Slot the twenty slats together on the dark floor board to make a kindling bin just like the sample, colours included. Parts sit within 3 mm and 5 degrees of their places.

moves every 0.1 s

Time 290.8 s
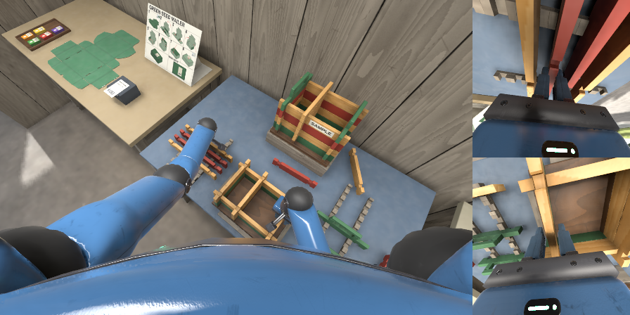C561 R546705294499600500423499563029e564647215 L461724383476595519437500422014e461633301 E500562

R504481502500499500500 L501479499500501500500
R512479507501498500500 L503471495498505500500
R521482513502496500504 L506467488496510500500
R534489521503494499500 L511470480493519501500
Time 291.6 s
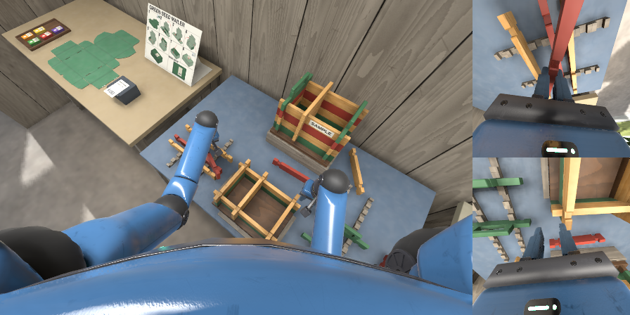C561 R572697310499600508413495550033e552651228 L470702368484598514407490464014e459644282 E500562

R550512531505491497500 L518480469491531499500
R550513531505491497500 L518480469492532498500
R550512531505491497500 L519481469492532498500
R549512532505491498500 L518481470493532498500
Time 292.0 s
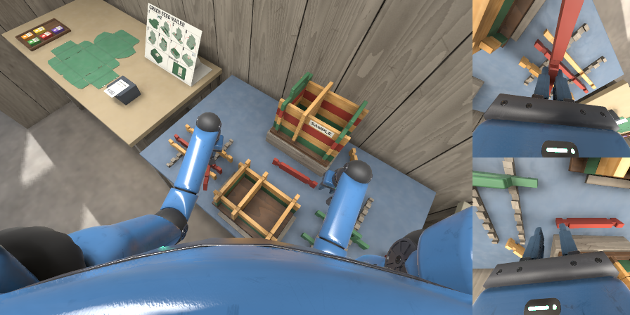C561 R594703323501599516407495537033e556652244 L478694354492599508401491513014e458647275 E500562

R549513532504491498500 L518481470494532497500
R550513531504491497500 L519481470498531496500
R549512531505492496500 L519480471501531495500
R549512531505492496500 L518482471502532494500
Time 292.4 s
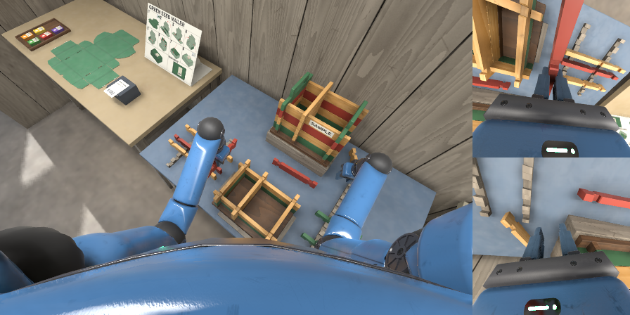C562 R616709337501598522403496524033e568651260 L486685341501600507418497558014e457650266 E500562

R549512531505491497500 L519485471502533494500
R546512530505492497500 L519492470501533495500
R541511527504493497500 L519500469500533496500
R531510520503495497500 L519504468499533496500
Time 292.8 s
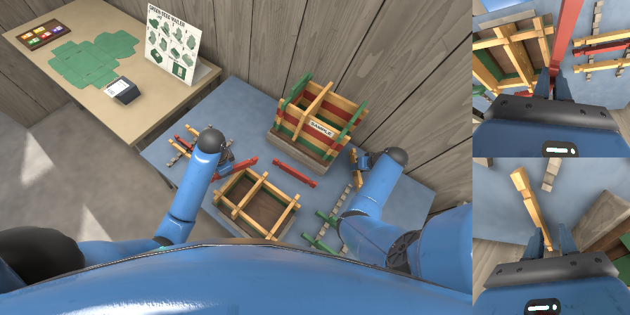C561 R637714350502596528401498511033e583644275 L494681328512599505457500590014e455652257 E500562

R519508513502497498500 L519506468499533496500
R508505506501498499500 L518506468499532495500
R503501502 L517506467499532495500
L517506467499533494500
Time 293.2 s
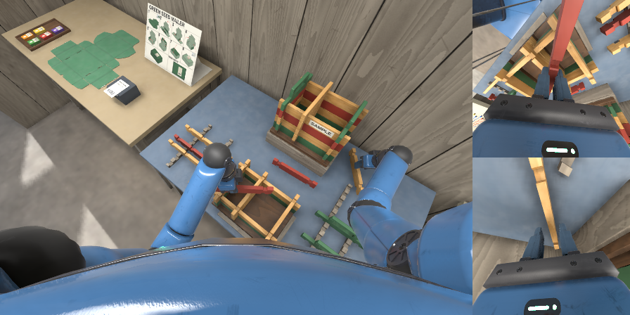C561 R642717353502595530400500508033e588640279 L502684313519598496506503600014e452652251 E500562

R500500501 L518506468499533494500
L518506469498531494500
L516507470497529495500
L511506478499522495500
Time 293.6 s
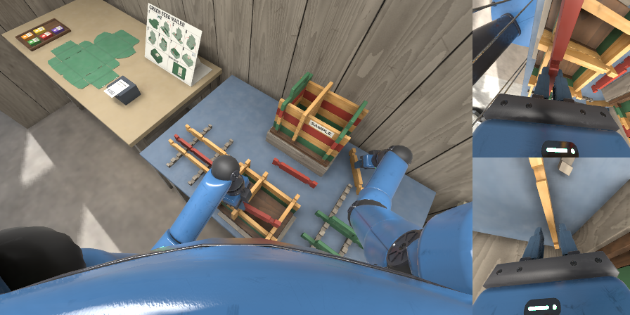C561 R642717354502595530400500508033e588640279 L510687299522596483553502585014e450652248 E500562

L507506486500514496500
L503507493500507498500
L501507498
L500505500
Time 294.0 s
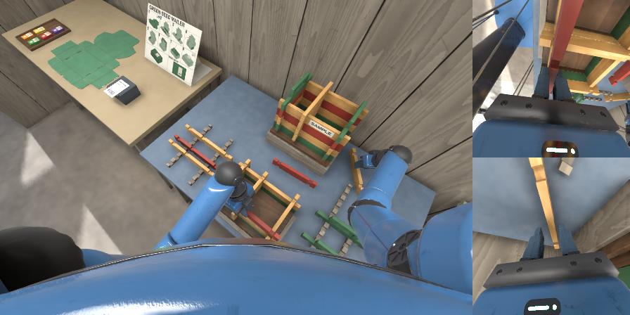C561 R642717354502595530400500508033e588640279 L512690296523595480564500577014e450652247 E500562

hold
L500501500
L500500500
hold
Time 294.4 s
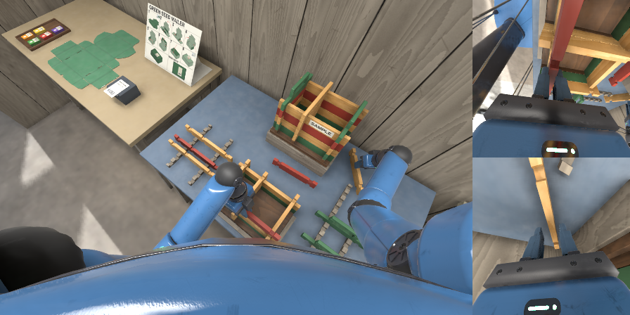C561 R642717354502595530400500508033e588640279 L512691296523595480564500577014e449652246 E500562

hold
L499503500500499499500
L499506500
L499508500
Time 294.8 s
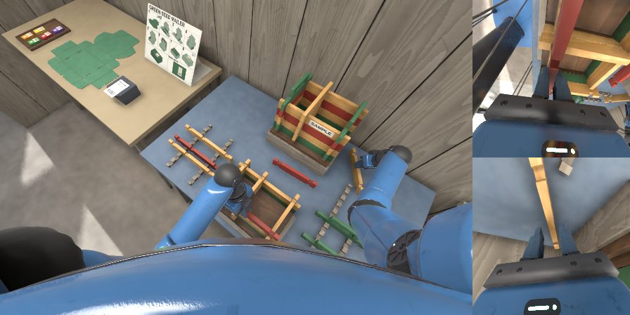C561 R642717354502595530400500508033e588640279 L512693296524595481563500578014e449652246 E500562

L500508500
L500509500
L500511500
L500509499
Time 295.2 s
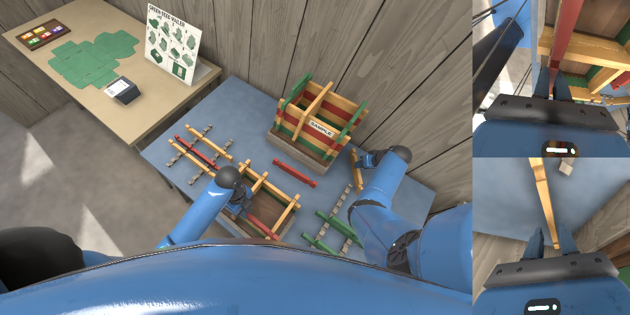C561 R642717354502595530400500508033e588640279 L512697296524595480563500578014e448652245 E500562

L500506500
L500503500
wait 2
L500501500500500500515
hold
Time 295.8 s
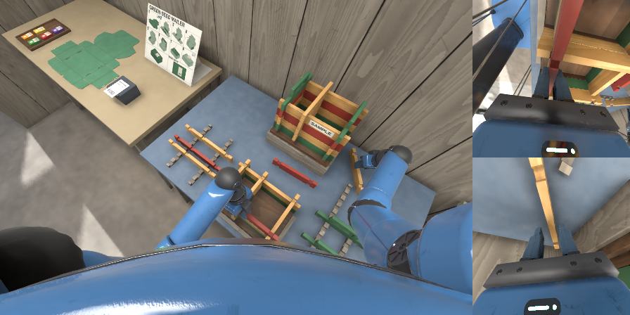C561 R642717354502595530400500508033e588640279 L512699296524595481563500578014e448652245 E500562

L500500500
hold
hold
hold
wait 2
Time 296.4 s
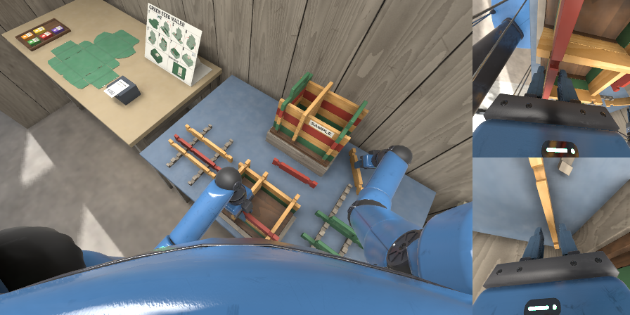C561 R642717354502595530400500508033e588640279 L512699296524595481563500578029e448652245 E500562

L498490501
L496480504
L490479514501500501500
L482483526502500503503
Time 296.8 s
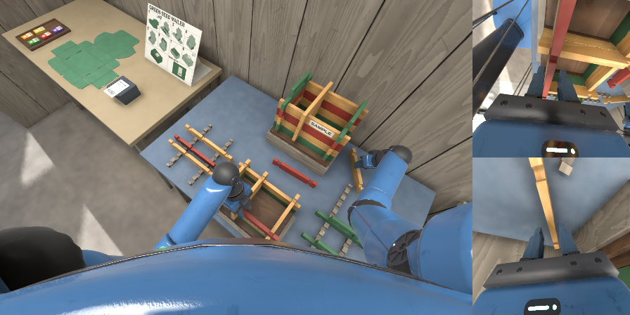C561 R642717354502595530400500508033e588640279 L510692299524595481563499578029e449652246 E500562

L474491540504500503500
L467499549505500504500
L463504552504500505497
L463509553504500506500
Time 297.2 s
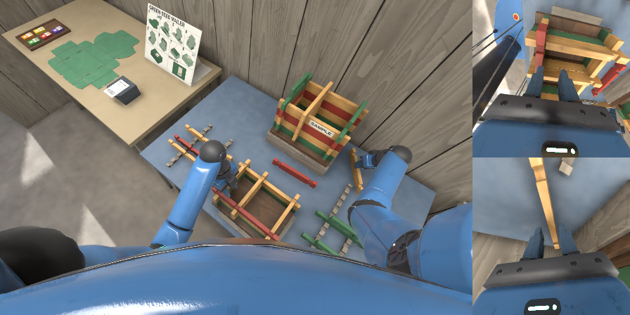C561 R642717354502595530400500508033e588640279 L496691318519597487563498578032e453652255 E500562

L464515552504500506500
L465520550503500506500
L465523549503500506500
L465524550504500505500
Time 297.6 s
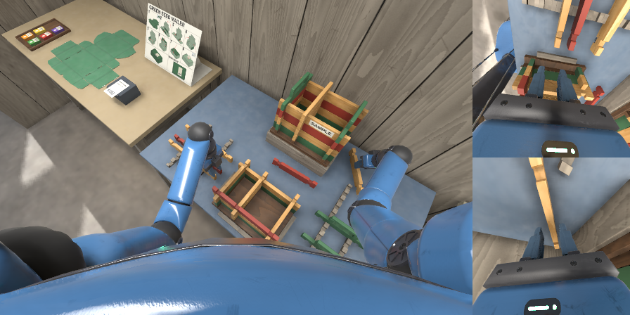C561 R642717354502595530400500508033e588640279 L480699341511599491563500578027e455649269 E500562

L465524550505500505500
L465524549505500505500
L467523548505501505500
L470521544504501505500
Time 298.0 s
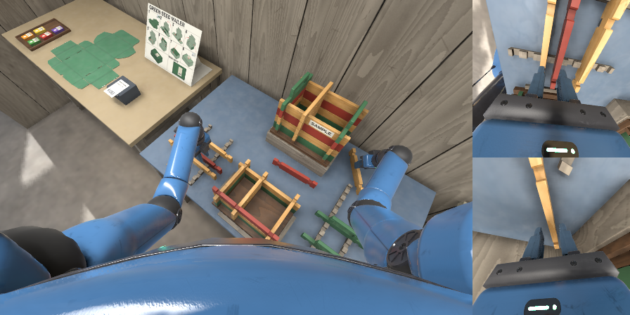C561 R642717354502595530400500508033e588640279 L465709363504600496564500577027e454643286 E500562

L477518533503500504500
L486513521503500502500
L493508511
L497503504
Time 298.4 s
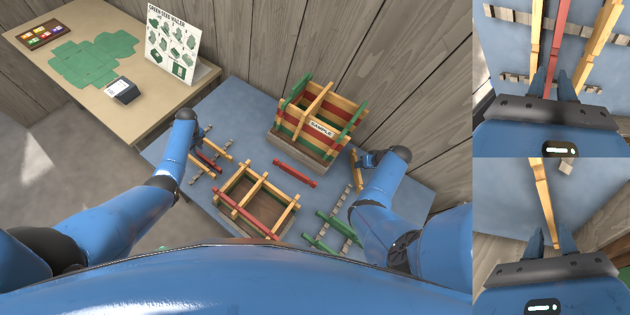C562 R642717353502595530400500508033e588640279 L458715373501600499564500577027e452637296 E500562

L499501500501500501500
L500500500
hold
hold
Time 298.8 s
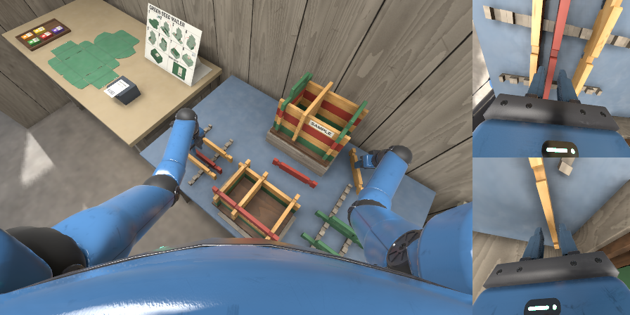C561 R642717354502595530400500508033e588640279 L458716373500600500564500577027e452637296 E500562

L501505499500499500500
L501511499
L501516499
L500519500
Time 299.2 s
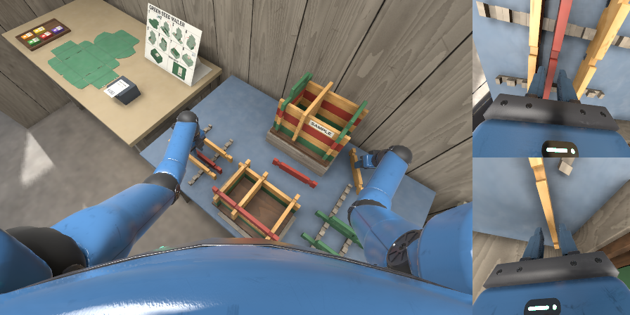C561 R642717354502595530400500508033e588640279 L458720373500600500563500578027e453636297 E500562

L500516500
L500510500
L500504500
hold
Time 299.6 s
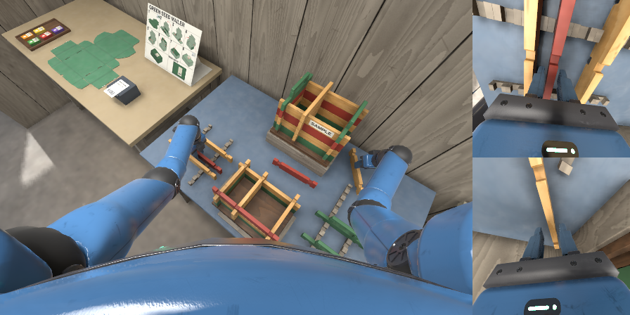C562 R642717353502595530400500508033e588640279 L458725373500600500563500578027e453635300 E500562

hold
L500500499500500500473
hold
hold
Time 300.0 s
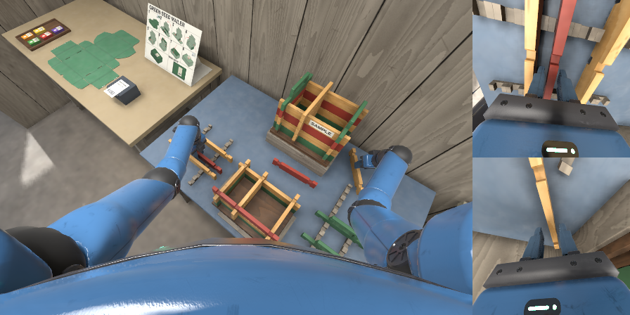C561 R642717354502595530400500508033e588640279 L458725373500600500563500578023e453635300 E500562

hold
hold
hold
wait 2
L500491500
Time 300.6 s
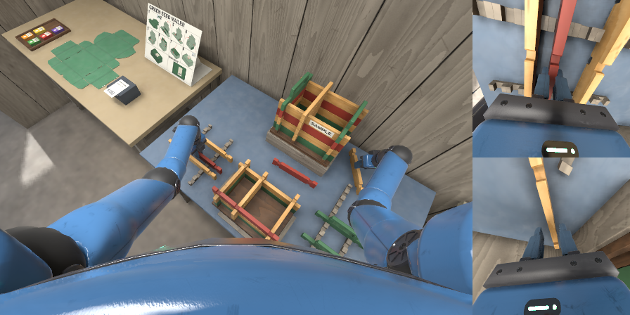C561 R642717354502595530400500508033e588640279 L458725373500600500563500578014e453635300 E500562

L502480499
L509466495
L517455490
R500499499501500500500 L523451486
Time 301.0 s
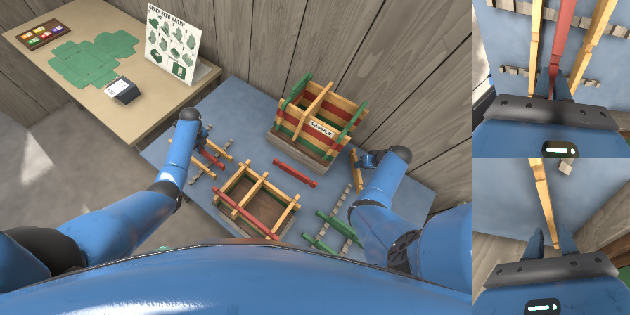C561 R642717354502595530400500508033e588640279 L463709370500600501563500578014e454640292 E500562

L528452483
L532457481
L536464479
L542477476
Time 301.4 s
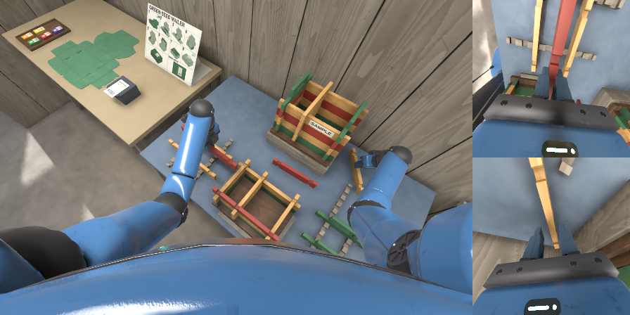C561 R642717353502595531400500508033e588640279 L478691361500600501563500578014e458643285 E500562

L548489473
L551496471
L552497470
L551498469
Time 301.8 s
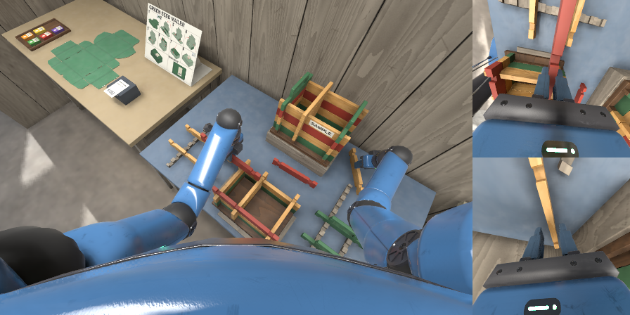C561 R642717354502595531400500508033e588640279 L500689348499600501563500578014e464645279 E500562

L551499470
L551499470
L551499471
L550499471
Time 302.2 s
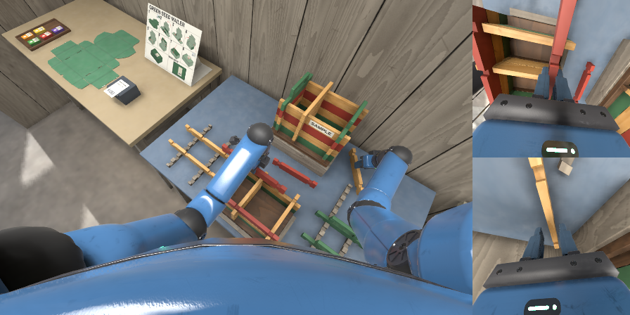C561 R642717353502595531400500508033e588640279 L523689335499600500563500578014e472645275 E500562

L546500473
L535502480
L523503487
L510505494
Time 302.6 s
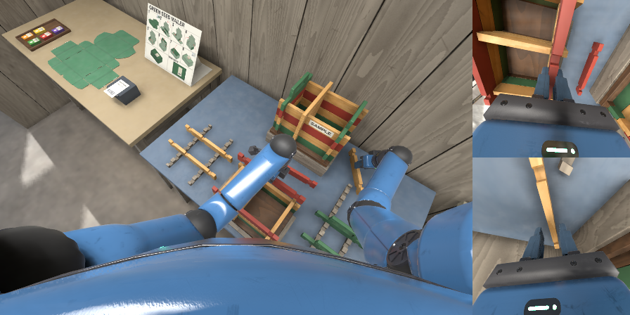C561 R642717354502595531400500508033e588640279 L536690327499600500563500578014e478643273 E500562

L502506498
L500505500
hold
L500500500
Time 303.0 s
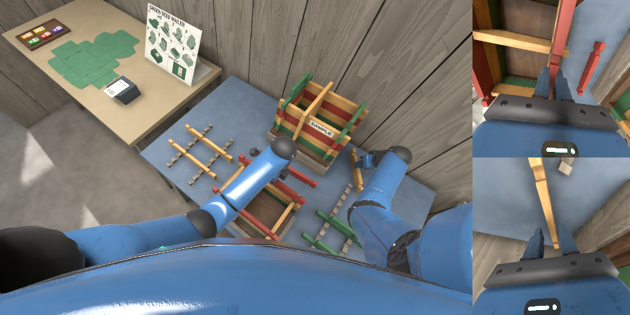C561 R642717353502595531400500508033e588640279 L537692327500600500563500578014e479643273 E500562

hold
hold
R500505499 L499503500500501500500
R499511498499500500500 L499506500
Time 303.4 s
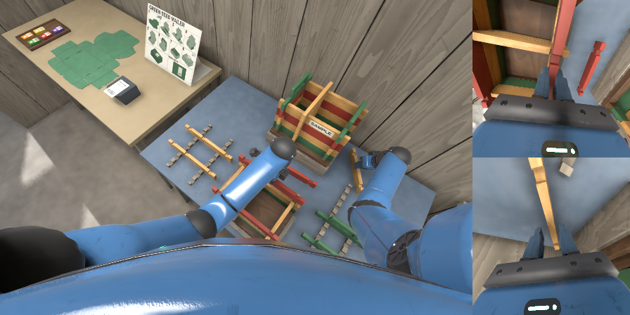C561 R642719353502595531400500508033e588640279 L537693327500600500564500577014e478643273 E500562

R499516499 L499508500
R499517500 L500509500
R500515499 L500510500
R500510499 L500511500
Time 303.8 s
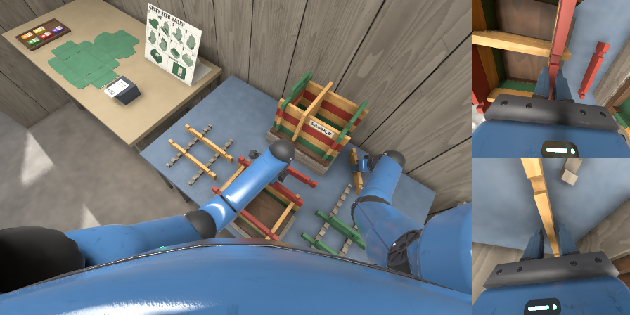C561 R642725353502595530400500508033e590638281 L536698327500600500564500577014e478643273 E500562

R500504500 L499509500
L499506499
L499503500
L499501500500500500500
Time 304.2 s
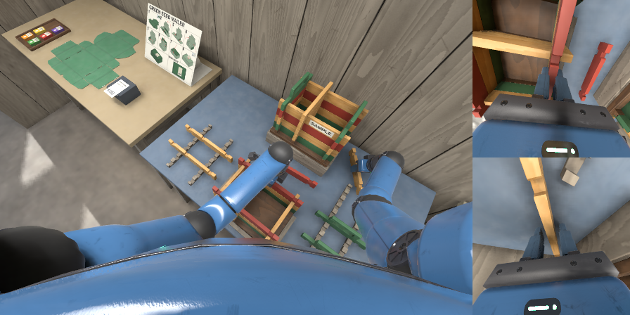C561 R642726353502595530400500508033e591638282 L536700327501600500564500577014e478644273 E500562

L500501500
hold
R500500500500500500467 L500500500500500501514
hold
hold
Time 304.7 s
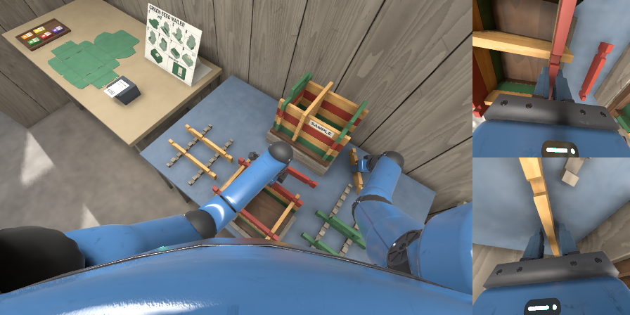C561 R642726353502595530400500508033e591638282 L536700327500600499564501577014e478643273 E500562

L500500500501500500500
hold
hold
hold
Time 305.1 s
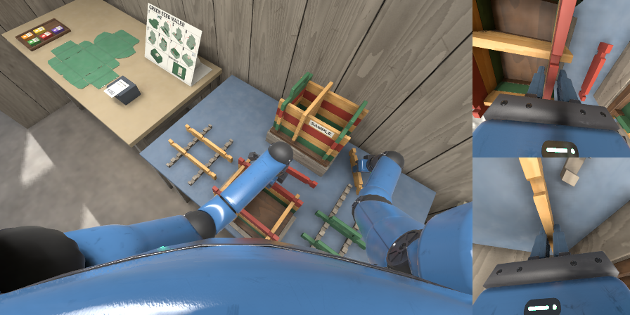C561 R642726353502595530400500508014e591638282 L536700327500600500564500577028e478644273 E500562

hold
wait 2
R500490499 L498490499
R498478498 L496480499
R493467492500501500500 L488477499500498500500
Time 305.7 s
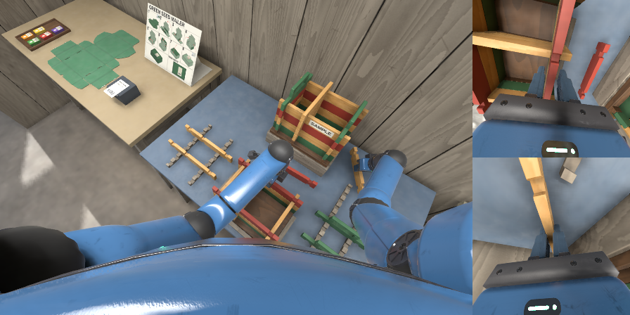C562 R641722353502595530400500508014e588640279 L536696327500600500564500577028e477644272 E500562

R486459485500502500500 L477480497500495500500
R479456476500503500500 L461488495500492500500
R473457470500504500500 L447496493500490500500
R470458467499505500500 L441500492500488501500
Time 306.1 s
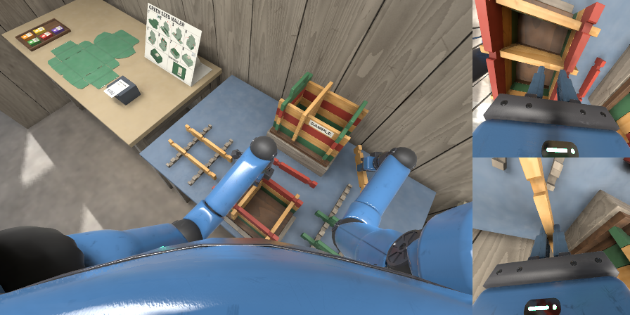C561 R633703343504595530401500513014e576648266 L519690325501600500555499584028e467648266 E500562

R470459467499505501500 L440501493500488501500
R471460467499505501500 L440501494500488500500
R471460467500505501500 L440501493500488500500
R470460468500505501500 L440503493499488501500
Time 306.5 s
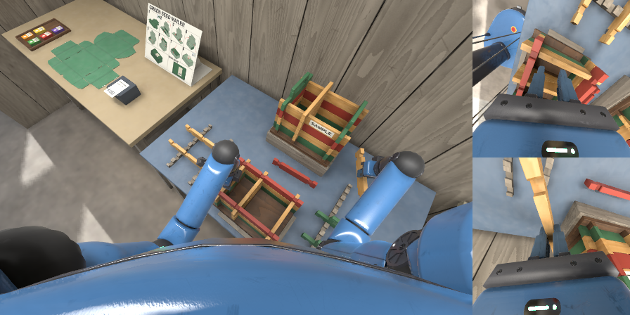C561 R620685328506595530402500521014e565652254 L493690322501600500538499592028e454652255 E500562

R469459470500505500500 L440505493499488501500
R467458479502505498500 L440508493500488501500
R464458489505505497500 L440511493501488501500
R462460496506505497500 L440512494500488501500
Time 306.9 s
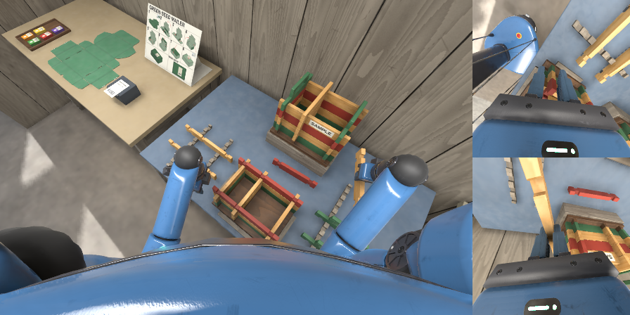C561 R606666319512594533404502529014e557652246 L467693319501600500521500598028e449652243 E500562

R459466500505505499500 L440513494500488501500
R455483502503506501500 L441513493500488501500
R451500501501506503500 L441513494500488501500
R447512500499506504500 L440513494500488502500
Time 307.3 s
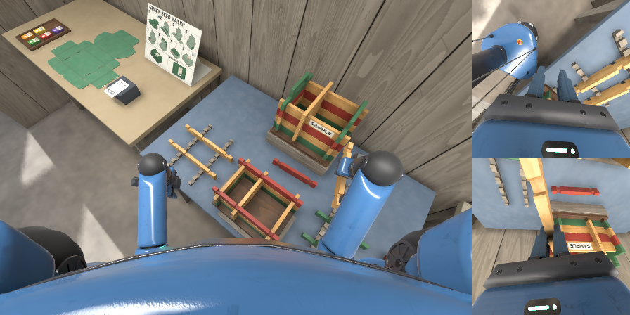C561 R586658319515592536407501537014e554652238 L441699316501600500502500600028e450652238 E500562

R444518499496506505500 L440513493500489502500
R443521499495506504500 L441512493500489501500
R443521499496507502500 L444512494500489501500
R443521500497507502500 L456509496500491501500
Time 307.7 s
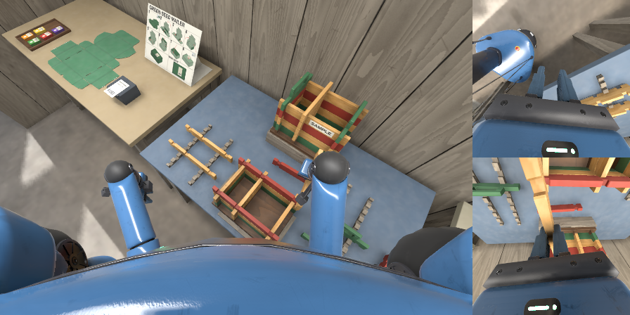C561 R561666318515594529412500547014e558652233 L415704313501600500485500599028e451652243 E500562

R443521500497507501500 L470506497500494501500
R444521499498507501500 L484503499
R444521499500507501500 L495501499500499501500
R445521500500507501500
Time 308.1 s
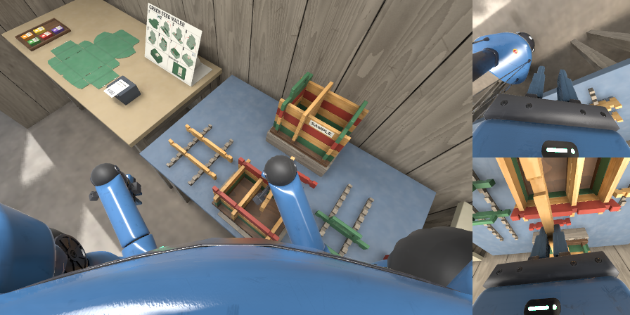C561 R537675318518595525418500557014e561652239 L407706312501600500480500598028e450652245 E500562

R447520500500506501500 L500500500
R459517500500505501500
R473513500500503501500
R486511501
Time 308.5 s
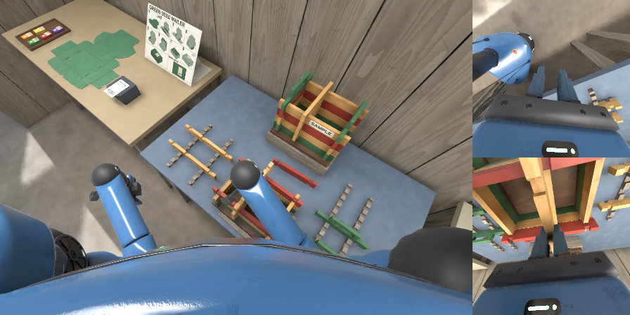C561 R519683318519595524422500563014e557652246 L407706312500600500479500598028e450652245 E500562

R496509500
R500505499500500500500
R500503500
hold
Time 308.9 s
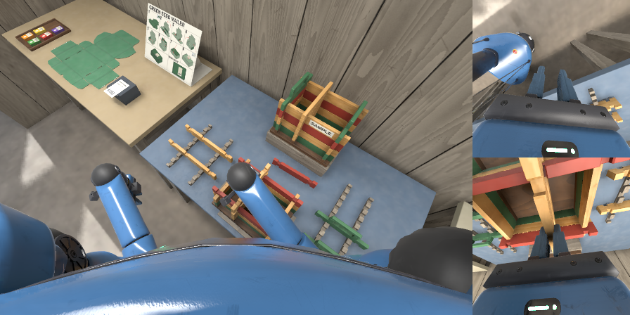C561 R518686318519595524422500563014e556652246 L407706312500600500480500598028e450652245 E500562

hold
hold
hold
R500502499
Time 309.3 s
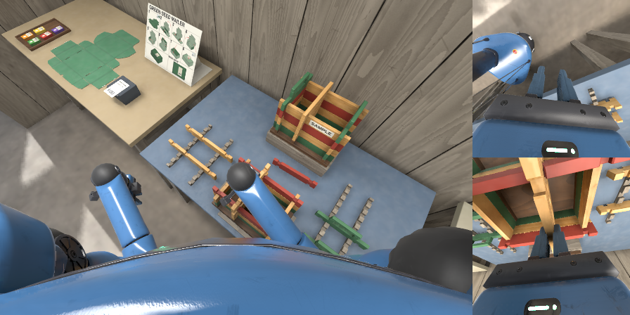C561 R518686318519595524422500563014e557652246 L407706312500600500480500598028e450652245 E500562

R500505499501501500500
R500508500
R500509500
R500510500
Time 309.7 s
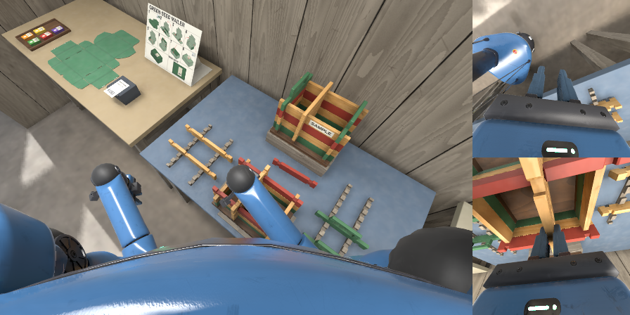C561 R518689318520595524423500564014e557652245 L407706312500600500480500598028e450652245 E500562

R500510500
R500509500
R500506500
R500503500
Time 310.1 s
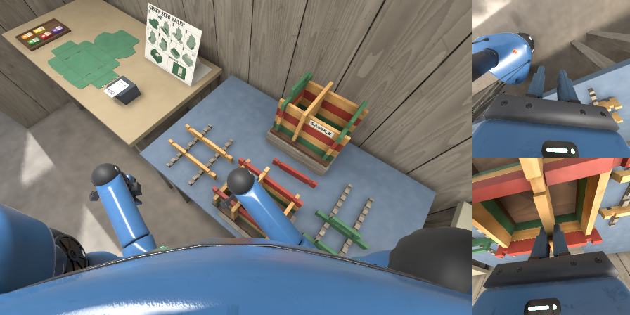C561 R518693318520595524423500564014e558652245 L407706312500600500480500598028e450652245 E500562

hold
hold
R500501500500500499515
hold
